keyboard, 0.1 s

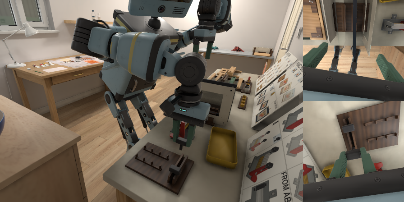R 98 302 395, 0 100 0, -85 0 52, 31. L 235 133 781, 0 100 0, -69 0 -72, 110. Base. Camera 421, 1 42 91, 100 -3 0

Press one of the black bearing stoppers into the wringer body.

R> d4 r5 w21 x30
